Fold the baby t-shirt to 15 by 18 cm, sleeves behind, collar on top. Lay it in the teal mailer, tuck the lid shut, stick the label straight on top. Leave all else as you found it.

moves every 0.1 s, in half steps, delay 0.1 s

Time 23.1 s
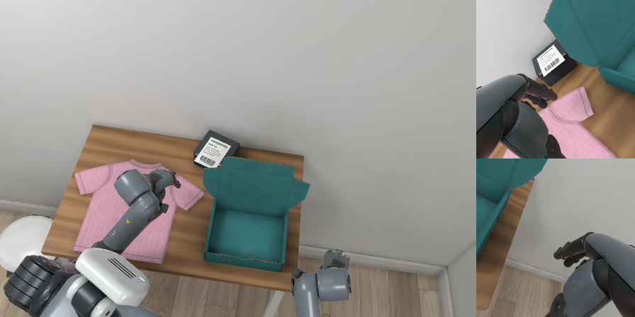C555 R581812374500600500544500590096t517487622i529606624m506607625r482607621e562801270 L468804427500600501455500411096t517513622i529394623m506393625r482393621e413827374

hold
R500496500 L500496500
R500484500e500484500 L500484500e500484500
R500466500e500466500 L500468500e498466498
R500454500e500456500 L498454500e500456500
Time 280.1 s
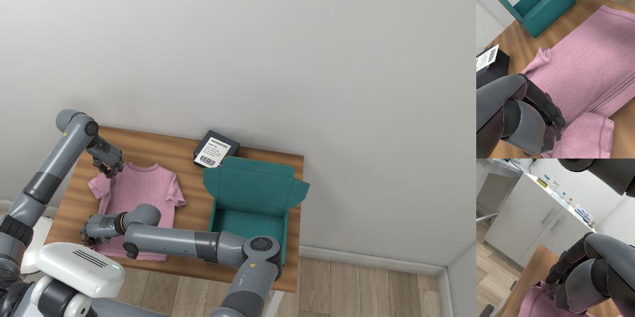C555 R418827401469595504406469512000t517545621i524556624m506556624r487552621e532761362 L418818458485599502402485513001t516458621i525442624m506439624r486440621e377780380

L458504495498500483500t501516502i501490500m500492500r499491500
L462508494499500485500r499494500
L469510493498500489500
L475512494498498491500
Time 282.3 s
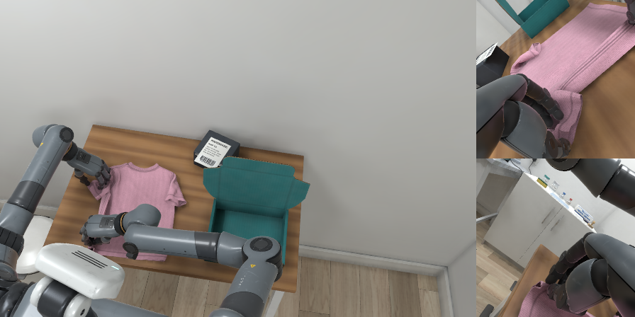C555 R418827401469595504406469512000t516545621i524556624m506556624r487552621e532761362 L407831456500600500401500512025t517473624i525432625m506432625r486433621e373784375

Lt501484496i499508498m500505499
Lt501488496i499507498m500504499
L502502500t501486495i499509498m500505499r500502500
L504500501m500505499r500502500
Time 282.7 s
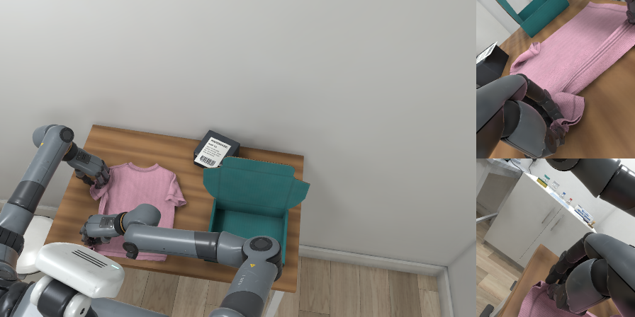C555 R418827401469595504406469512000t516545621i524556624m506556624r487552621e532761362 L407831456500600500401500512002t518457619i525440623m506437623r486437621e373784375

Lr500503500
Lt502490496i499509497m500504499r500504500
Lt502493498i499508498m500502500
L500502500t501496499i499506498
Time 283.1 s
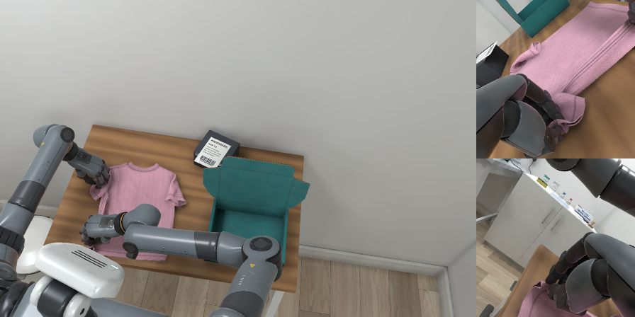C555 R418827401469595504406469512000t516545621i524556624m506556624r487552621e532761362 L408831456500600500401500512000t517455619i525440623m506441622r486441621e373784375

Lt501498500i500505499r500502500
hold
Lt502491496i499509497m500503499
L502502500t502487494i499511496m500504499r500501500
Lt502487495
hold
Lt503488495
Lr500501500
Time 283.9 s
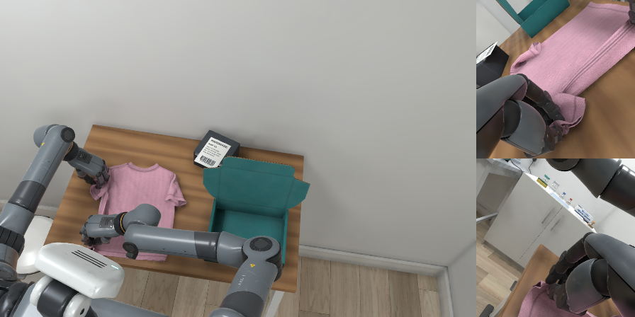C555 R418827401469595504406469512000t516545621i524556624m506556624r487552621e532761362 L408831456500600500401500512000t516455620i525441624m506442623r487444621e373784375

Lt502490496i499510497
L502498500t502491496m500503499
L504492499i499509497
L508486500502502502500t502491497r500501500
L508482500501500504500t502492497
L508480500501500504500i499508497
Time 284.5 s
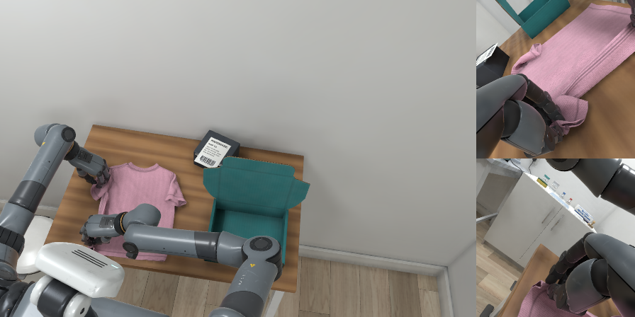C555 R418827401469595504406469512000t516545621i524556624m506556624r487552621e532761362 L409830456499600500401499513000t516456620i525441624m506443623r487445621e373784375

L508482500499500504500t502493497
L508484502499500504500t502493498i499508498
L508486502t502494498m500502500
L504492499500500502500i499507498
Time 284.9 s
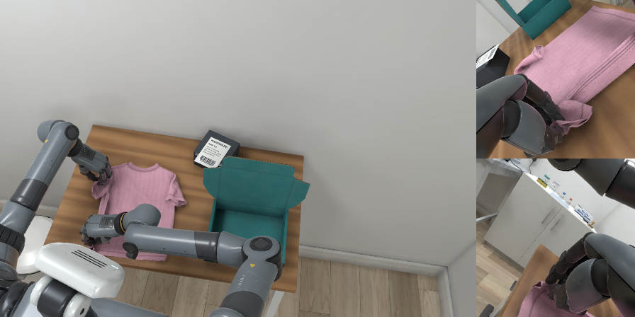C555 R418827401469595504406469512000t516545621i524556624m506556624r487552621e532761362 L411825456495600501401495513000t516456621i525441624m506443623r487446621e373783376

Lr500501500
Lt502495499
Lt501496499i500506498
Lt501497499
L502494500i500505498
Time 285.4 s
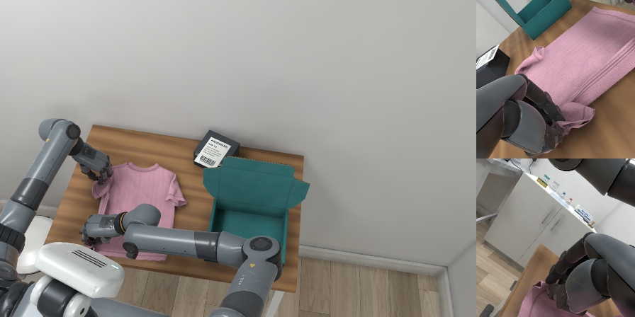C555 R418827401469595504406469512000t516545621i524556624m506556624r487552621e532761362 L411825456495600500401495513000t516456621i525442625m506443624r487446621e373783376

L506484501502500502500t501498500
R500498498500500502500 L510476502t501499500i500504499
R502498498501500504500 L512472503502500502500m500501500
L514472503501500504500r500501500
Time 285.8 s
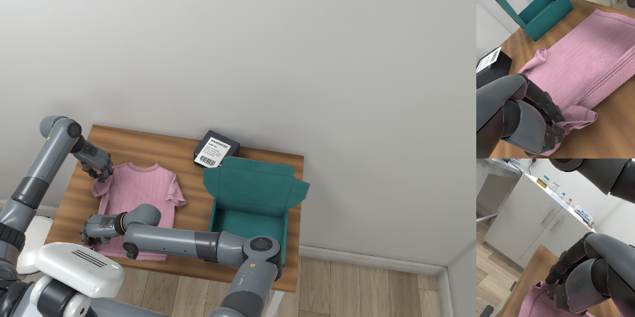C555 R418827401468595504406468512000t516545621i524556624m506556624r487552621e532761362 L412821456493600501401493512000t516457622i524442624m506443624r487446621e373782377

R502500498499500504500 L518472502501500506500
R504500499499500504500 L520474502499500506500t501499500i500503499
R504500501501500504500 L522476501499500506500t501500500
R504500501501500506500 L526482502501500506500i500502499
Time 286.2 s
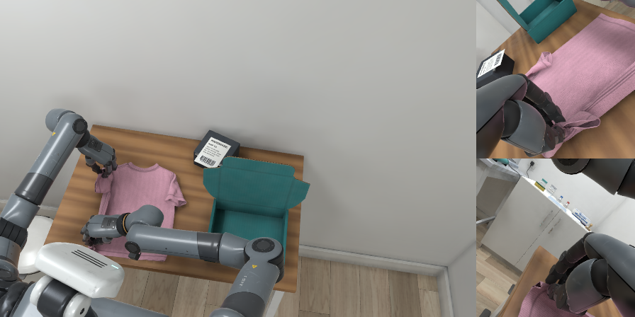C555 R419827401465594504407465512000t516545621i524556624m506556624r487552621e534762361 L417814457489599501401488512000t516458622i524442624m506443624r487447621e375780379

R504500499501500506500 L529492500503500507500t501500500
R504500499501500506500 L533496501502500509500t501500500i500501500
R504498499501500506500 L537498500500500510500
R504498499501500506500 L541500499500500510500
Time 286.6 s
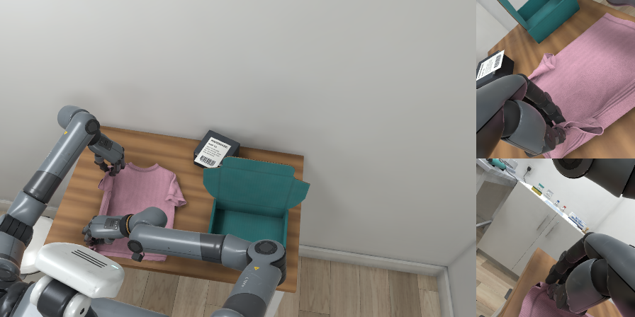C555 R419827401461592505409461512000t516545621i524556624m506556624r487552621e535762360 L423813457483599502402483512000t517459622i524443624m506444624r487447621e378780381

R504500499501500506500 L546502498502500511500
R506502499502500509500 L546502498502500511500
R506502499502500509500 L541502499502500511500
R506502499500500508500 L539504498502500509500t500501500m500499500
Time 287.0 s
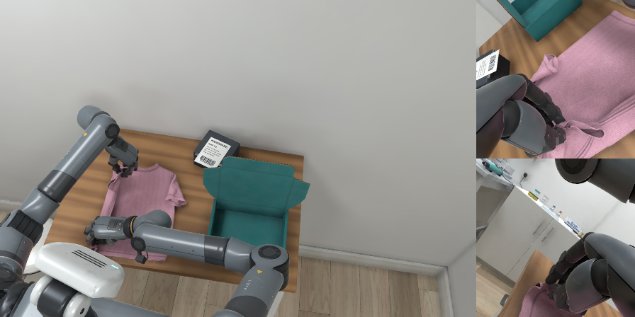C555 R420827401456590506411455511000t516545621i524556624m506556624r487552621e537764358 L432814456475597503404475512000t517459622i524443625m506444624r487447621e383779383

R506502499500500508500 L535508499502500509500
R506502499500500508500 L531512499502502509500
R506502499500500508500 L527516498502500509500t500499500
R506502499500500508500 L525520497501500506500t501497500i500501500m500501500
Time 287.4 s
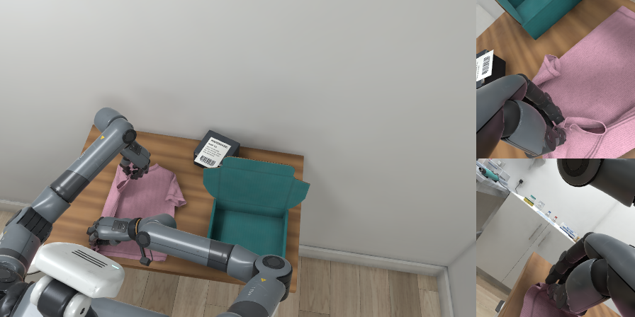C555 R421827401450586506415449511000t516545621i524556624m506556624r487552621e539771353 L440816456467594504406467512001t517460623i524443624m506443624r487447621e390778385

R506504499501500506500 L523522499501500506500i500502499
R504504499501500506500 L518520500
R502502498501500506500 L517518498501500504500r500501500
R502502498501500504500 L511512498t500499500i500501500
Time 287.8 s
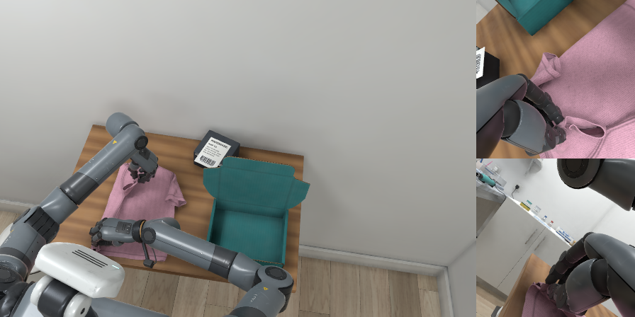C555 R422828400445583507417445511000t516545621i524556624m506556624r487552621e539776348 L444821456463593505408463512000t517459623i524443624m506444624r487448621e393778386

L504504499t500501500
R500500500
hold
hold
L500500500
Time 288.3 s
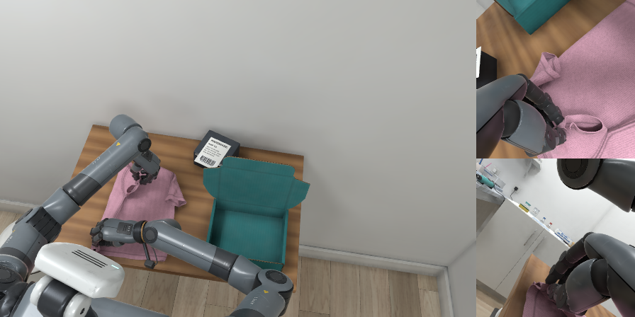C555 R422828400445583507418444511000t516545621i524556624m506556624r487552621e539777348 L445822456463593505408463512000t517460623i524443624m506444624r487448621e394778386

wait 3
R502500498 L502504500500500502500t500501500
R504502499 L502508500
R508504500500500502500 L504512499502500502500
R510504500 L504514499
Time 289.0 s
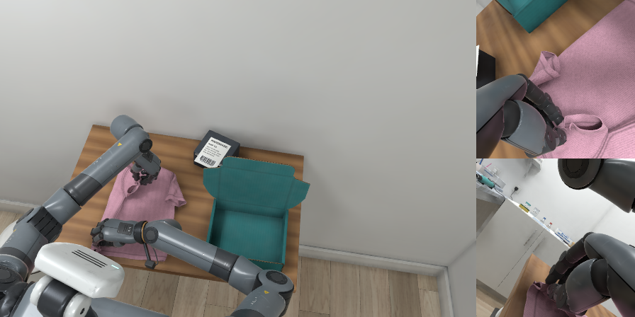C555 R423828400445583507418444511000t516545621i524556624m506556624r487552621e539777348 L445823456462592505408462511001t517461623i524444624m506444624r487448621e394778386

R509504498 L504514499500500502500
R509504498 L504514499499500504500t500499500
R508502500500500502500 L504512499
R506502499 L502508498
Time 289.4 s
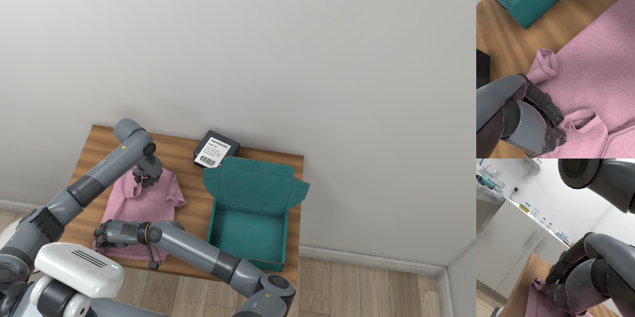C555 R425829400444582507418443511000t516545621i524556624m506556624r487552621e540779346 L446826456460592505409460512001t516461623i524444624m506444624r487448621e396778386

L500504500
L500502500
hold
hold
R504498499500500498500 L504500499500500498500i500499500
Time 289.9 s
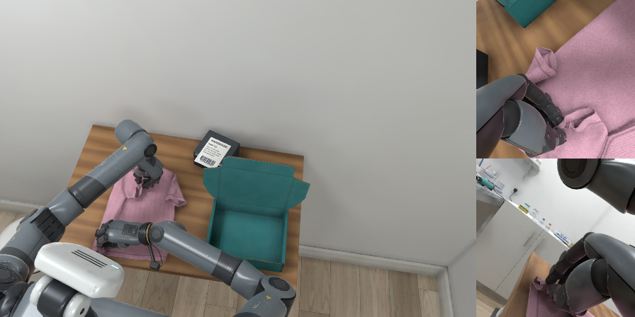C555 R426829400443582507419443511000t516545621i524556624m506556624r487552621e540779345 L446827456460592505409460511001t516461623i524444624m506444624r487448621e396778386

R508498500499500494500t503512495i499491496m500497498r500503500e509476514 L506498499501500496500t500503500i500498500m500498500r500497500
R508498500500500490500t501496500i500501499m500504500r499507500 L509498498499500494500t500508501i501494501m500493501r499493500
R506498499499500487500t500484503i501509501m500509501r499512500 L509500498499500494500t500511500i501491500m500490500r499487500
R507498497499500487500t501482503i501510501m500510501r499508499 L509500498500500492500t500510500m500492500r499491499
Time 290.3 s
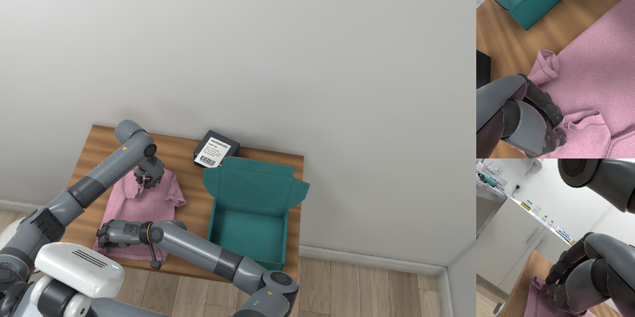C555 R427829400448585507416448511000t516543621i524557624m506558623r487557621e542773349 L448827455463593505408463511009t516465624i525440625m506440624r487444621e396779385

R507496497499500485500t500484503i501509501r499508500 L511498498498500491500t500506500r499492500
R507496497498498483500t500493501i500504500m500503500 L511498498498500491500
R508498500498500483500t500498500 L512498501500500490500
R508498500498500481500t500501500e495442534 L513500499500500490500
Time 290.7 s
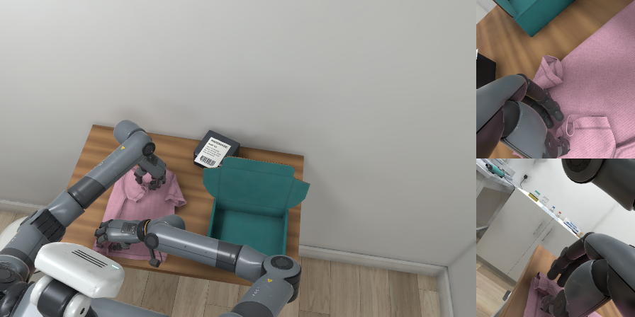C555 R429829400458591505410458511024t517526624i525567624m506567624r486566621e543763355 L450827455469595504406469512023t516473624i525434624m506434624r486434621e396779385

R507496497499500477500e491440533 L513498499498500489500r500499500
R507496497497500475500 L513498499498500489500
R505496497495500474500 L513496499498500489500
R504498499498500483500
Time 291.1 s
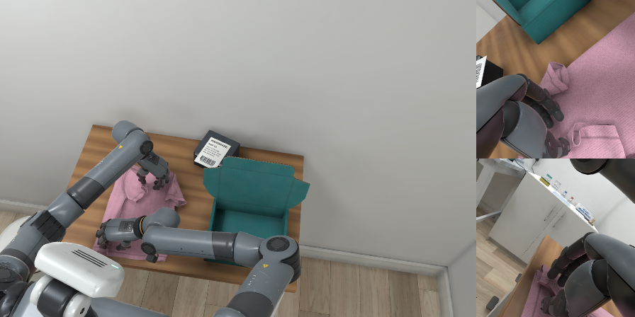C555 R432829399475597503404475512023t517527624i525567624m506567624r486567621e540753360 L454826455477597503403477512023t516473624i525434624m506434624r486433621e397780384

L502500498500500498500
hold
hold
R502498500500500498500t500499500r500501500 L500492500498500498500t500503500i500497500m500497500r500497500
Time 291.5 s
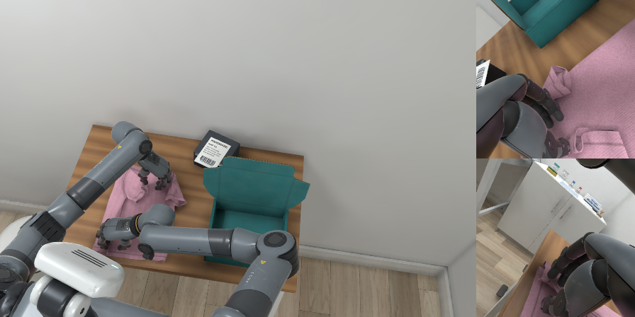C555 R432828399480598503403480512023t517527624i525567624m506567624r486567621e540753361 L455826455479598503403479512023t516473624i525434624m506434624r486433621e397780384

R506498499 L500486500499500494500t500504500i500496500m500496500r500496500
R511498498499500496500 L502480500499500494500
R513498499497500493500 L504480499499500494500i500498500
R515496497500500492500 L509478498500500492500
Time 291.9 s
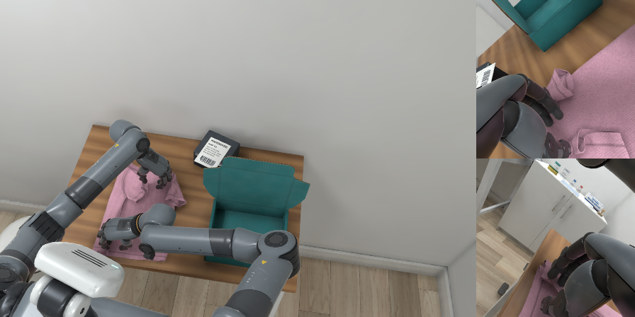C555 R434828399482598502402482512024t517526624i525567624m506567624r486567621e541751361 L455823455483598502402483512030t516477624i526430624m506430624r485429621e396780384

R519494498500500492500 L509478498500500492500
R525486497498500491500 L511480498500500492500
R532478495498500491500 L513482497497500493500
R536470494500500490500e522462494 L515486495497500493500
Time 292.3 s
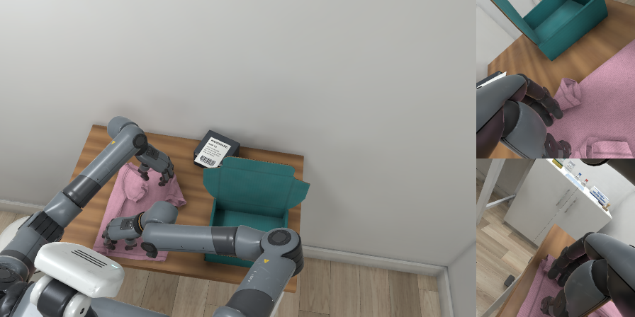C555 R439826398489599501401489513024t517526624i525567624m506567624r486567621e544747360 L457819454489599502401489512031t516477624i526430624m506430624r485429621e396780384

R542466495498500489500e524454493 L520486494499500494500
R544472495498500491500 L522488493499500494500
R542482495500500492500 L524488491499500494500
R542492495499500494500 L527490489499500494500
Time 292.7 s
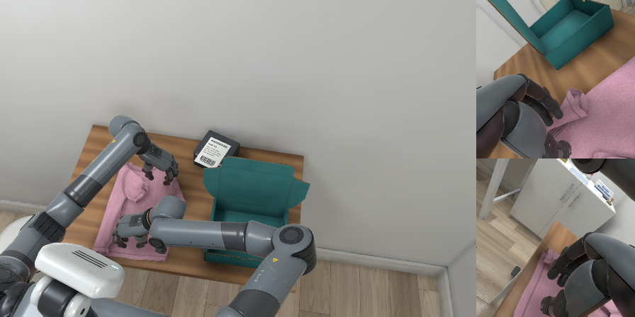C555 R447820397495600501401495513024t517526624i525567624m506567624r486568621e548740358 L461816453493600501401493513031t516477624i526430624m506430624r485429621e397781384

R540498494499500496500 L527490488499500494500
R536500496499500496500 L527492488
R534500495 L529494488499500496500
R533500497498500498500 L529496488
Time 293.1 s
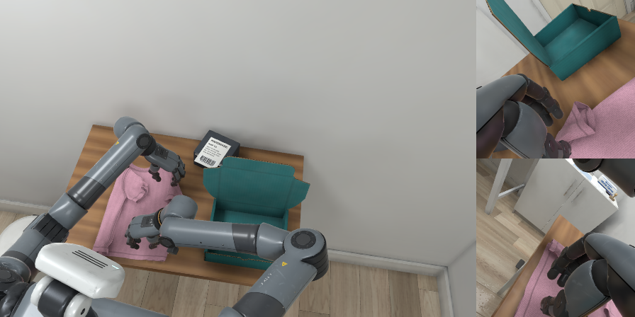C555 R457819396499600500401499513024t517526624i525567624m506567624r486568621e554737353 L468814450497600500401497513031t516477624i526430624m506430624r485429621e399782383

R529500496 L527496489500500498500
R526500495 L524498491500500498500
R521500498 L521498490
R511500498 L511500494500500498500
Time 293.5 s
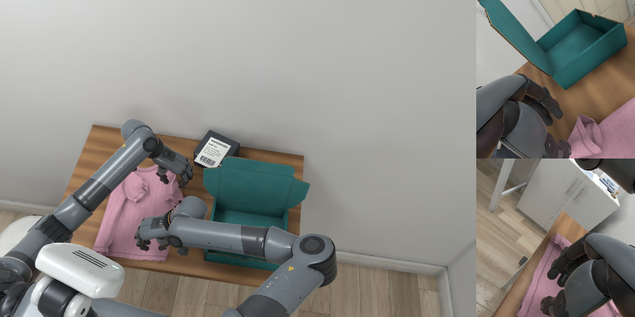C555 R464819395500600500401500513024t517526624i525567624m506567624r486568621e558736350 L474813448499600500401499513031t516477624i526430624m506430624r485429621e402782383

hold
hold
hold
R502504500 L504504499t501502500i500498500m500498500r500498500
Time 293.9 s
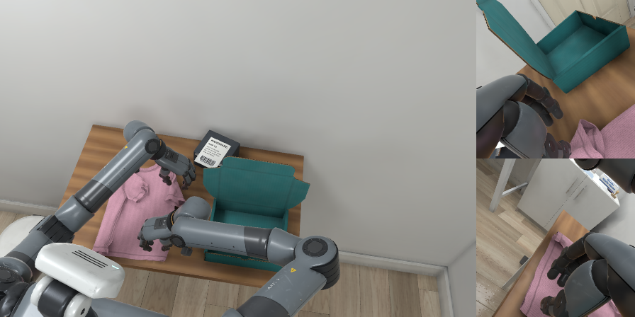C555 R464819395500600500401500513024t517526624i525567624m506567624r486568621e558736350 L475813447500600500401500513031t516477624i526430624m506430624r485429621e402782382

R504510501 L511510496500500502500
R504514501 L513514495499500504500
R504514501e498502502 L515516495501500504500t500501500i500499500
R504514501e497498503 L515518495
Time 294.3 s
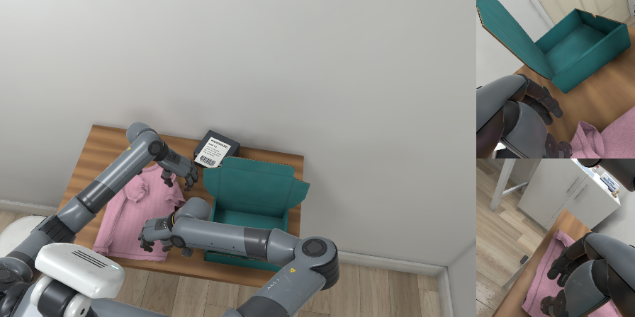C555 R465821395500600500401500513024t517526624i525567624m506567624r486568621e558737350 L477816447498600500401498513034t517479624i526428624m506428624r485427621e404782382

R504516501e500504500 L515518495502500502500
R504518501 L513520495
R504516501 L513520495502500502500
R504518499 L509524496499500504500
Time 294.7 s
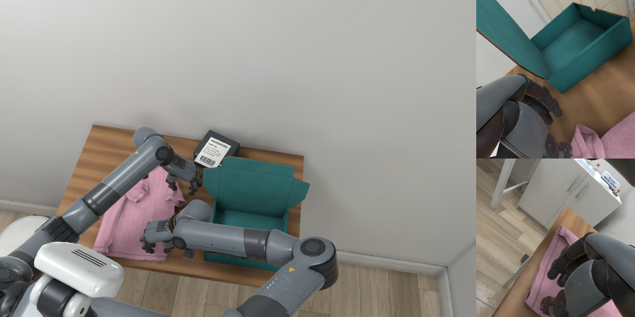C555 R466825395500600500401500513024t517526624i525567624m506567624r486568621e557738350 L480820446496600501401496513035t517479624i526427624m506428624r485427621e406782381

R502516498 L507522497
R500516500 L504520499
R500516500 L500520498502500502500
R502514498 L500520498e493502503
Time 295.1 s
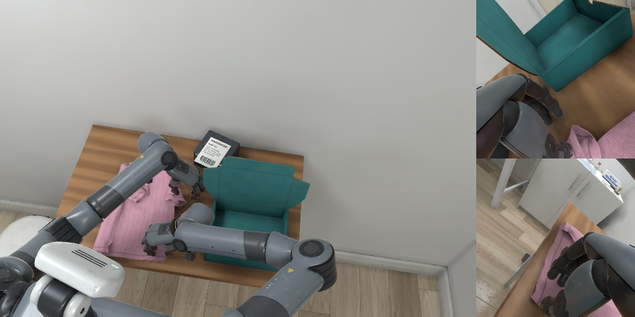C555 R467829395500600500401500513024t517526624i525567624m506567624r486568621e557740350 L482825445494600500401494513035t517479624i526427624m506428624r485427621e407782381

R502512498 L500520498e490498506
R500512500 L500518500
R500510500 L500514500
R500510500 L500514500
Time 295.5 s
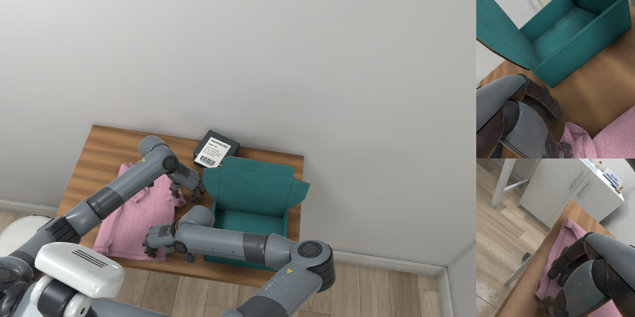C555 R467831395500600500401500513024t517526624i525567624m506567624r486568621e557742350 L482829445494600501401493513035t517479624i526427624m506428624r485427621e406782382

R500508500 L500512500500500502500
hold
hold
hold
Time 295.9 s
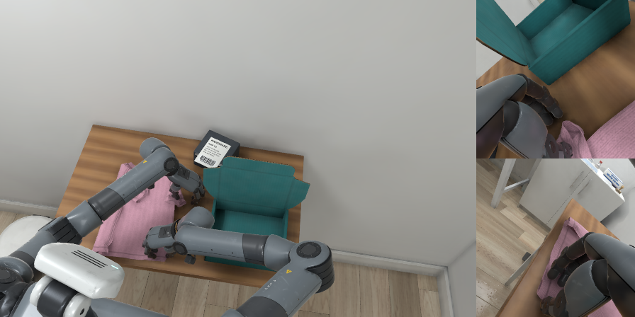C555 R467832395499600500401499513024t517526624i525566624m506566624r486568621e556743351 L482831445493600501401493513035t517479624i526428624m506428624r485427621e407782382

R498504500t500505500i500497501m500496501r500495500 L496502499t500495500i500504500m500504500r500505500
R496504501 L492502498
R496504501t500502499i500499500m500499500 Lt500495500i500504500m500504500r500505500
R500504500t501511497i500495498m500497499r501494500 Lt500499500i500499500m500499500r500504500
Rt502518494i499492497m500496498 Lt501494499i500502500m500501500r500504500
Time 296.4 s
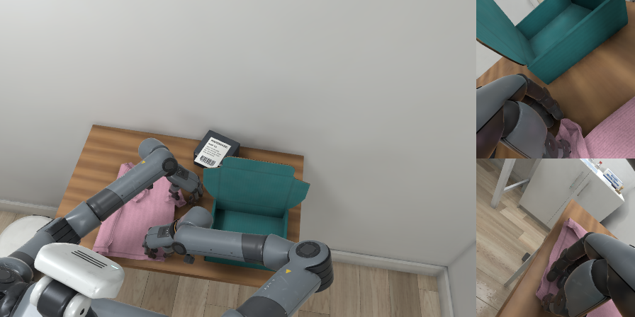C555 R466832395499600500401499513016t517530624i525563625m506563625r486563621e556743351 L481831445493600501401493513027t517475624i526431624m506431624r486432621e406783381

Rt501516496 Lt501488497i500506499m500503499
Rt501510497m500497499 L500502500t502484496i499509498m500505499r500502500
R498500502t502514494i499492497m500496498 L496502501t502480493i499511497m500507498r500502500
R496500501t502514494i499490497m500495499r500499500 L494502501t502480492i499512496m500507498r500503500
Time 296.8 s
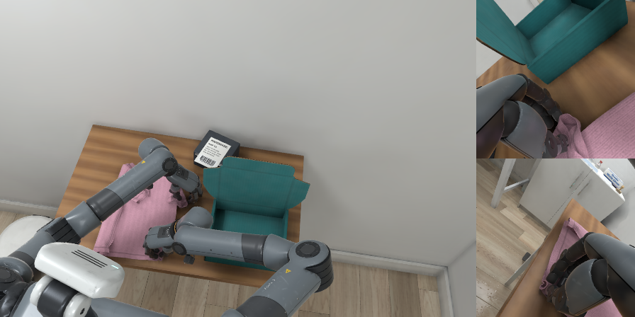C555 R466833395500600500401500513000t518543620i525558623m506559623r486558621e556743351 L481831445493600501401493513014t518465621i525436624m506434624r486436621e406783381

R496502501i499491497m500496499 L496502501i499509497m500507498r500503500
Rr500498500 Lt501489496i499509497r500503500
Rt501512495i499491497r500498500 Lm500503500r500503500
Rt501510496i499492498m500497499 Lt501492497i499509497
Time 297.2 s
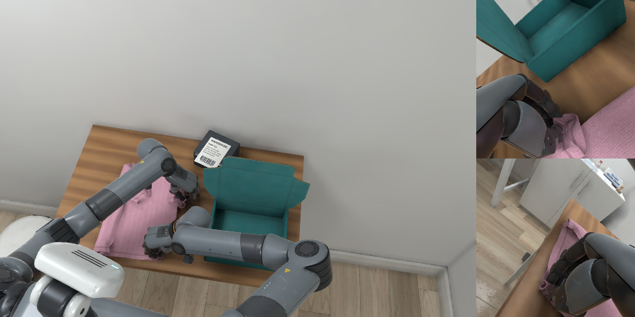C555 R465832395500600500401500513000t518543620i525558623m506558623r487557621e556743351 L480832445493600501401493513000t518454618i525440623m506441622r486439621e405783381

Rt501508497i499493498 Lt501494498i499509498r500503500
R498502500t502516493i499489496m500495498 L498500500t502489496i499512497m500504499
R496502499t502518492i499488495m500494498r500499500 L494500501t502488495i499513496
Rt502519491 Lt502486494i499513495m500505499r500502500
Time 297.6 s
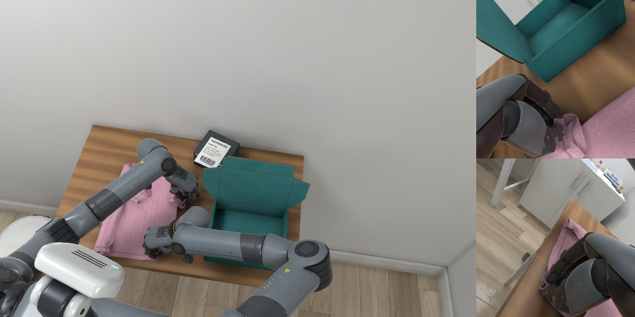C555 R465832395500600500401500513000t517543621i524557623m506556623r487555621e555743351 L479831445493600501401493513000t518454619i525440624m506443623r487443621e405783381

Ri499487495 Li499514495r500502500
Rr500499500 Lt502487495i499513496
Lt502489496
Lt502490496i499512496r500501500
R498500500500500498500t503519491m500495498 L498500502500500498500t502491497i499511496m500504499r500502500
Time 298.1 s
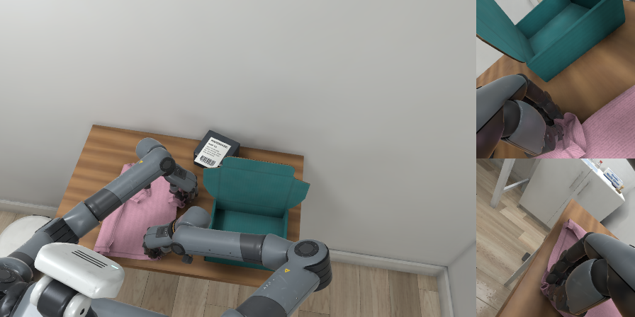C555 R465832395500600500401500513000t517544620i524557623m506556623r487554621e555743351 L479831445493600501401493513000t517454620i525441624m506443623r487445621e405783381

R496498499499500496500 L496494501501500496500t501493497m500503499
R494496501499500494500i499487495 L495486503499500494500t501494498i499510497
R493494503500500492500r500499500 L493482505499500494500t501495498i499509497
R494492501500500492500i499486495 L493480505499500494500t501496499m500502499
